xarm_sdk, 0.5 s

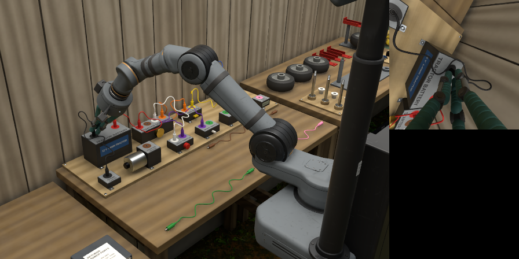R 817 193 140, 56 14 -82, 17 95 27, 9. Base. Camera -398 932 937, 61 -61 -50, -70 -71 1
arm.set_servo_cartesian([816.5, 193.2, 140.4, 161.7, 30.2, 160.3])
arm.set_gripper_position(59)
base.move(0.0, 0.0, 0.0)

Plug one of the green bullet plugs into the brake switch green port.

arm.set_servo_cartesian([813.4, 193.0, 146.2, 161.5, 30.6, 160.3])
arm.set_gripper_position(140)
